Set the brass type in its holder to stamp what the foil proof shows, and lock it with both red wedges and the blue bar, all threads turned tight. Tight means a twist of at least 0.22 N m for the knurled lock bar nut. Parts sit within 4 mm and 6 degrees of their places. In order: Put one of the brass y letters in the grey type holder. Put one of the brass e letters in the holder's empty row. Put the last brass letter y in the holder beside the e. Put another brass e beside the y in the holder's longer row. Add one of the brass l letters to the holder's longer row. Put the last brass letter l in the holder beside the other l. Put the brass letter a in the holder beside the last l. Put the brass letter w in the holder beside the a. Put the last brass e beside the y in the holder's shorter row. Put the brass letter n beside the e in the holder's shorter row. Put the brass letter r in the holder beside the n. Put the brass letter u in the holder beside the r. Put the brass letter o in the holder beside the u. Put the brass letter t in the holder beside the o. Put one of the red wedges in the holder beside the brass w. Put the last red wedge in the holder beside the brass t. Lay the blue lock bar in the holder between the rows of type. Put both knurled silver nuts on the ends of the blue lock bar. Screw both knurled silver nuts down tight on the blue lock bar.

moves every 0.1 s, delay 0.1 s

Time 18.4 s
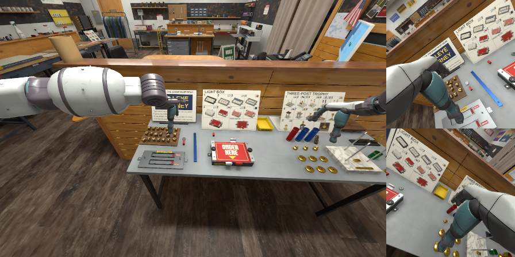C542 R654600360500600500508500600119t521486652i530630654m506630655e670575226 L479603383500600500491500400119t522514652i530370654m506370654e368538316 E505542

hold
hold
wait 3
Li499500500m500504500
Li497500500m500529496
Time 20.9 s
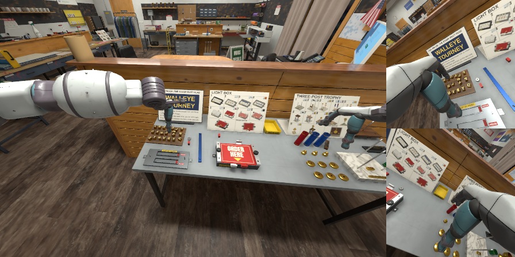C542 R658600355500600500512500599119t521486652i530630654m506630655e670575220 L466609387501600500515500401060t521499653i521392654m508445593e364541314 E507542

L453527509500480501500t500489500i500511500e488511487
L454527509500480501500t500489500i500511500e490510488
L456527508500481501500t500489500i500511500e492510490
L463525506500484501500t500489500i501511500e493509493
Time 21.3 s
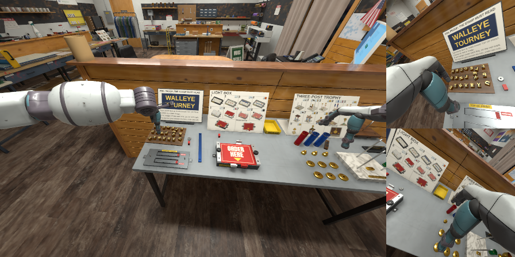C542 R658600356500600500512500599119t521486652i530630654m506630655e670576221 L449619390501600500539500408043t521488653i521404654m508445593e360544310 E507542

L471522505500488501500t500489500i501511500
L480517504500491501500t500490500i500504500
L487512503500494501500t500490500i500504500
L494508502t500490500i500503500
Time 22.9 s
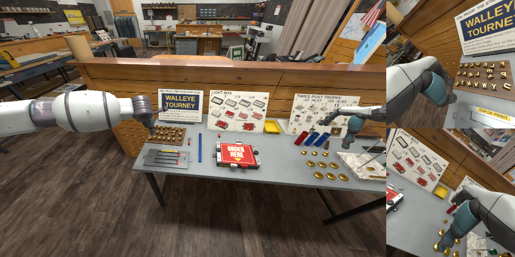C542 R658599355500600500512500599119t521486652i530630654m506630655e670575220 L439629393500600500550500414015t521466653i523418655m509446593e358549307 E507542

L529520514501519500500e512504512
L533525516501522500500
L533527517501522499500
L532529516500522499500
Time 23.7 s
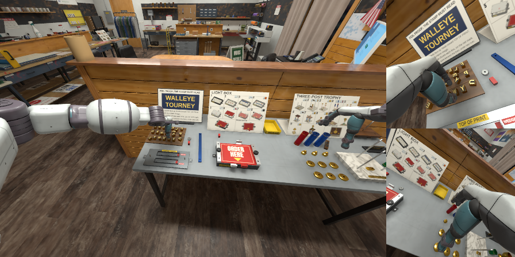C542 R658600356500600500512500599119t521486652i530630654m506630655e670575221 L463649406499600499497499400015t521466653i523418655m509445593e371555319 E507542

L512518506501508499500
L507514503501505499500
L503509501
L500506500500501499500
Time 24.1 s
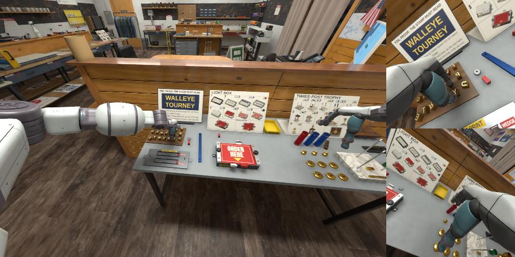C542 R658600356500600500512500599119t521486652i530630654m506630655e670576221 L468656409500600500487500401015t521466653i523418655m509445593e375559322 E507542

hold
L500501500
hold
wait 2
L500501500
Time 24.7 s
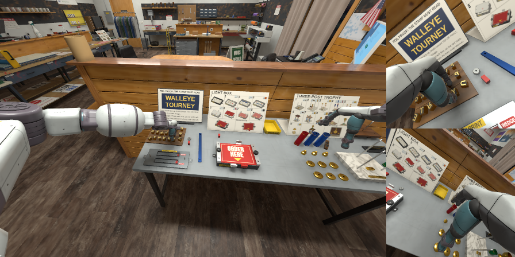C542 R658600356500600500512500599119t521486652i530630654m506630655e670576221 L468657408500600500486500401015t521466653i523418655m509445593e375559322 E507542

L500503500500499500500
L500505500
L500506500
L500506500
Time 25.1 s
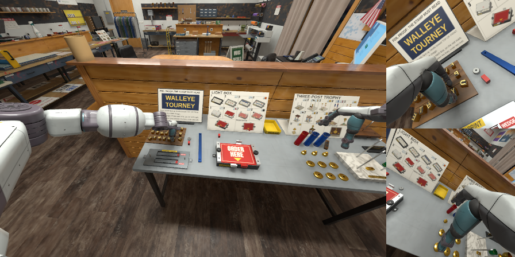C542 R658600356500600500512500599119t521486652i530630654m506630655e670576221 L468658409500600500487500401015t521466653i523418655m509445593e375560322 E507542

L500507499
L500506499
L500506500
L500506501e503500503
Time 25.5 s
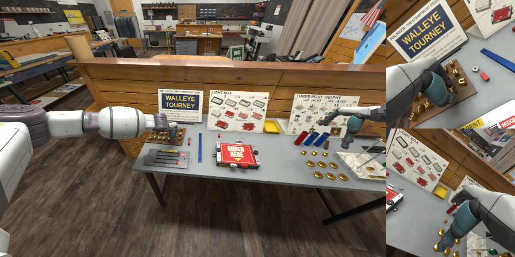C542 R658600356500600500512500599119t521486652i530630654m506630655e670576221 L468661408500600500487500401015t521466653i523418655m509445593e376562322 E507542

L500506500
hold
hold
L500500500
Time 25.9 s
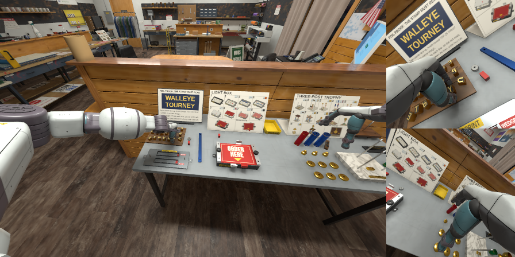C542 R658600355500600500512500599119t521486652i530630654m506630655e670575220 L468662408500600500487500401015t521466653i523418655m509445593e376562322 E507542

hold
hold
hold
Lt500496500i500503500
Lt500494500i500505500
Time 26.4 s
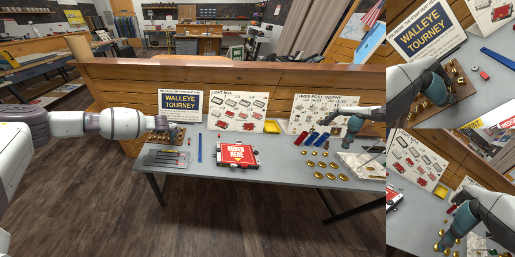C542 R658600355500600500512500599119t521486652i530630654m506630655e670575220 L468662408500600500487500401015t521466653i523418655m509445593e376562323 E507542

Lt500494500
Lt500498500i501505500
Lt500497499i500503499
Lt500492498i501508498m500500497
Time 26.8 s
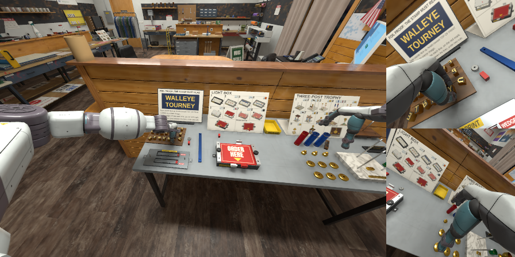C542 R658600355500600500512500599119t521486652i530630654m506630655e670575221 L468662408500600500487500401009t521463654i523421655m509445593e376562323 E507542

Lt501486496i502512496m500501496
Lt501485496i502514496
L500498500t502485496m500500496
L500493500m500500496
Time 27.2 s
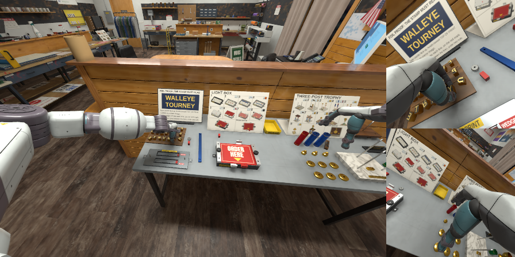C542 R658600355500600500512500599119t521486652i530630654m506630655e670575220 L468663408500600500487500401007t521461653i523422655m509446589e376562323 E507542

L500487500m500500496
L499481498i502514496m500500496
L495478489500499501500
L485478472m500500496e476487482
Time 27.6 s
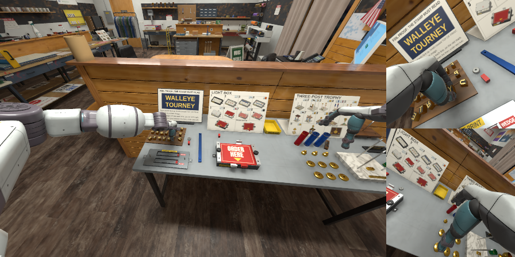C542 R658600355500600500512500599119t521486652i530630654m506630655e670575220 L468657407500600500487500401007t521461653i523422655m509446584e375560322 E507542

L475483455500498500500e465488471
L469490445m500500496e461492463
L468496442499498500500e462496459
L469501442e464498457
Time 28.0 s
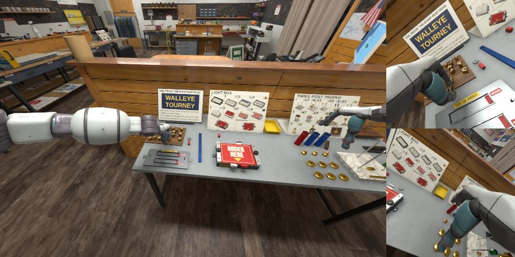C542 R658600355500600500512500599119t521486652i530630654m506630655e670575220 L458650389500600501489501401007t521461653i523422655m509446580e362556311 E507542

L472507446499498500500m500498499e469500459
L477513456e477502467
L484513470
L492515484
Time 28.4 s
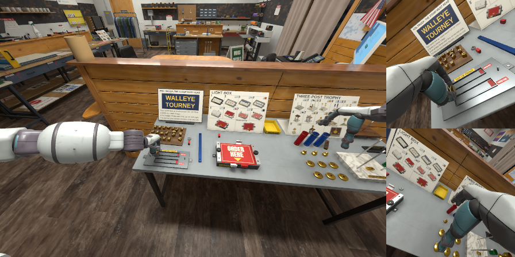C542 R658600356500600500512500599119t521486652i530630654m506630655e670576221 L447654370500600501492501400008t521461653i523422655m509444579e350556295 E507542

L497513495
L500509500499500500500
L501505501
hold
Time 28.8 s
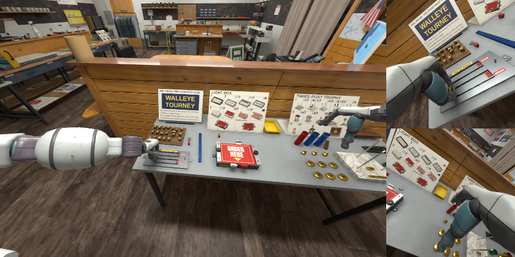C542 R658600356500600500512500599119t521486652i530630654m506630655e670576221 L446658367500600500492500400008t521461653i523422655m509444579e348558293 E507542

L500500500
hold
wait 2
L500501500
L501501499500499500500
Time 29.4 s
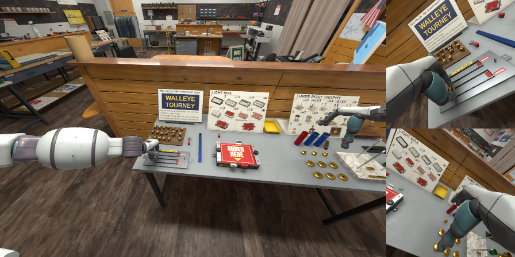C542 R658600356500600500512500599119t521486652i530630654m506630655e670576221 L446659367500600500492500400008t521461653i523422655m509444579e349558293 E507542

L501502499500498500500
L501504499
L500505500t503486496
L499505500
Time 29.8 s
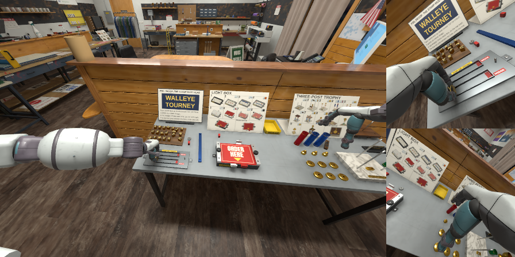C542 R658600356500600500512500599119t521486652i530630654m506630655e670576221 L446660367500600500493500400008t521461653i523422655m509444579e349559294 E507542

L499504500
L499504500
L498502500
L498501500
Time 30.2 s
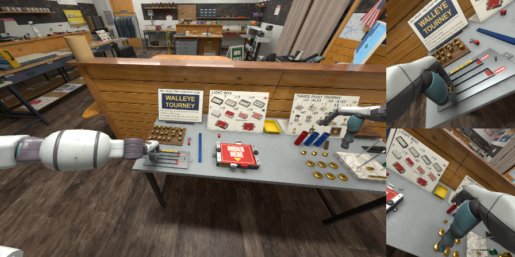C542 R658600356500600500512500599119t521486652i530630654m506630655e670576221 L446662367500600500493500400008t522461653i523422655m509444579e349560294 E507542

L498500500
hold
Lt501491498i501508498
L499501501t500499500i500501500
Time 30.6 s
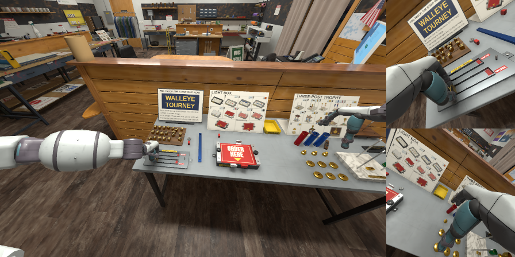C542 R658600356500600500512500599119t521486652i530630654m506630655e670576221 L445662367500600500493500400008t522461653i523422655m509444579e349560293 E507542

Lt500501500i500499500
hold
L500500500t500500499i500499500
Lt500501500i500499500
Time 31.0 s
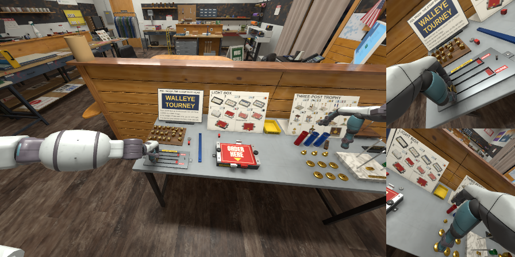C542 R658600356500600500512500599119t521486652i530630654m506630655e670576221 L445662367500600500493500400011t522463654i523421655m509444579e349560293 E507542

Lt500503500i500496500
Lt500504500i499496500
Lt500503500i500498500m500500501
Lt500501500m500501506
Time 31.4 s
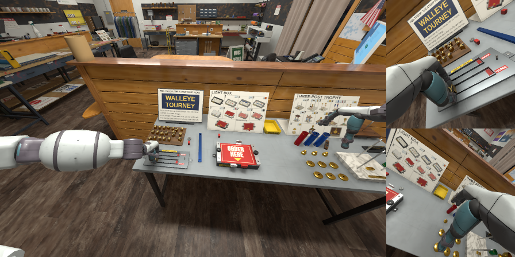C542 R658600356500600500512500599119t521486652i530630654m506630655e670576221 L445662367500600500493500400015t522466653i523418655m509444579e349560293 E507542

Lm500500507
Lm500500507
Lm500500504
Lm500500503
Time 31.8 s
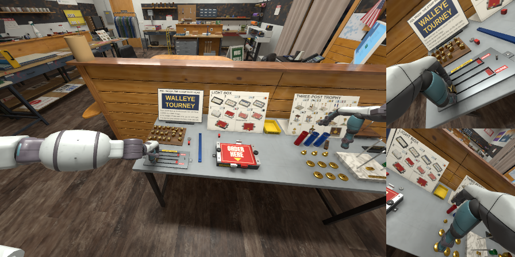C542 R658600356500600500512500599119t521486652i530630654m506630655e670576221 L445662367500600500493500400016t522467653i523417655m509444585e349560293 E507542

Lm500500503
L500498500
L500494500m500500503
L500488501500501500500
L501483504500504500500
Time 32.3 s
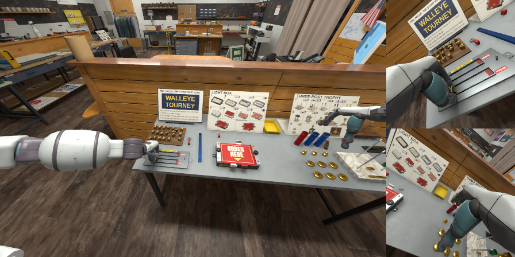C542 R658600356500600500512500599119t521486652i530630654m506630655e670576221 L445661367500600500493500400016t522467653i523417655m509444590e349559293 E507542

L504481513500511500500m500501502e499487502
L510485528500523500500e504484510
L514489540499532500500e510483519
L514492541500532500500e513483522
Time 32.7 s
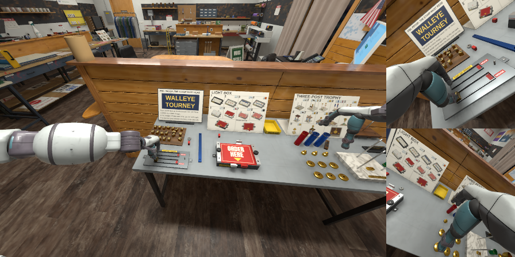C542 R658600355500600500512500599119t521486652i530630654m506630655e670575221 L447654372499600500477500403015t522467653i523417655m509445592e349555294 E507542

L511495535500527499500
L510497529500523499500e517481524
L509497528500522499500e521476527
L508498527500521499500e523478527
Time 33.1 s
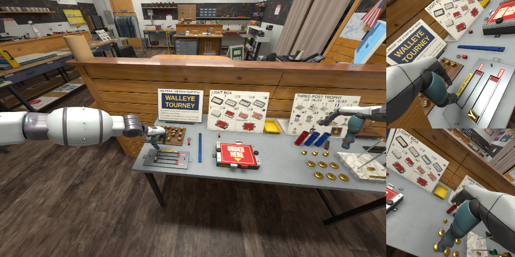C542 R658600355500600500512500599119t521486652i530630654m506630655e670575220 L452652386499600500441499419015t522467653i523417655m509446593e355547303 E507542

L507499527500519499500e520491522
L508500525500518500500e516509517
L508500523500519500500e512523512
L508500522500519500500e512530511
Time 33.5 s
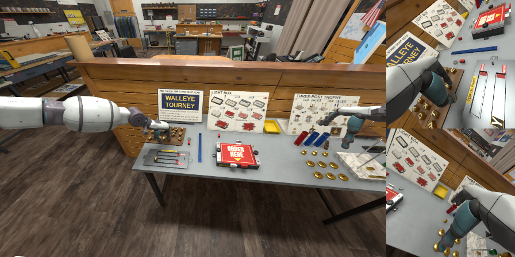C542 R658600355500600499512501599119t521486652i530630654m506630655e670575221 L455652397500600500421500439015t522467653i523417655m509446593e363544313 E507542

L510500526500521499500e518536514
L512502533500526500500e529544520
L514502539500531500500e543549527
L515505540500533500500e555542533
